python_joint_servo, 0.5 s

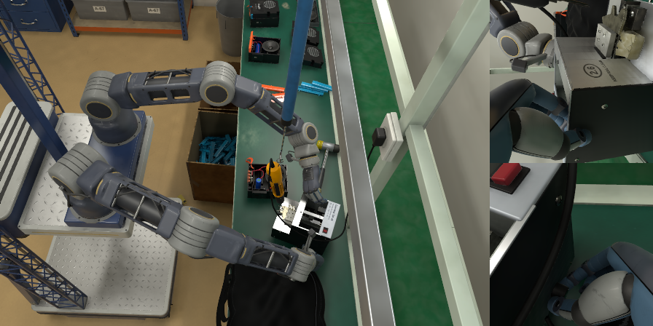R joints 31 82 32 55 -2 37 15, 853 -203 42, -18 71 -68, 81 -29 -52, 3, tips 13 28 104, 13 51 106, 5 36 62, -8 34 55. L joints -1 72 7 59 71 51 -165, 883 -69 138, 55 -32 -77, 29 94 -18, 0, tips 13 -34 104, 18 -43 105, 3 -45 106, -11 -46 102. Torso joints 585. Camera 644 -670 1246, 0 55 -83, 100 3 1
right.servo_j([0.535, 1.439, 0.565, 0.954, -0.035, 0.638, 0.257])
right.gripper.move(0.003)
right.move_thumb(0.013, 0.028, 0.104)
right.move_index(0.013, 0.051, 0.106)
right.move_middle(0.005, 0.036, 0.062)
right.move_ring(-0.008, 0.034, 0.055)
left.servo_j([-0.012, 1.251, 0.130, 1.034, 1.236, 0.894, -2.873])
left.gripper.move(0.000)
left.move_thumb(0.013, -0.034, 0.104)
left.move_index(0.018, -0.043, 0.105)
left.move_middle(0.003, -0.045, 0.106)
left.move_ring(-0.011, -0.046, 0.102)
torso.move(0.585)

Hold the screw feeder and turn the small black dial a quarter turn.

right.servo_j([0.615, 1.406, 0.631, 1.146, -0.046, 0.379, 0.153])
right.gripper.move(0.000)
right.move_thumb(0.017, 0.057, 0.090)
right.move_index(0.020, 0.018, 0.087)
right.move_middle(0.005, 0.036, 0.057)
right.move_ring(-0.008, 0.034, 0.051)
left.servo_j([-0.011, 1.249, 0.130, 1.037, 1.237, 0.892, -2.871])
left.move_thumb(0.019, -0.062, 0.088)
left.move_index(0.016, -0.026, 0.096)
left.move_middle(0.004, -0.033, 0.099)
left.move_ring(-0.010, -0.043, 0.101)
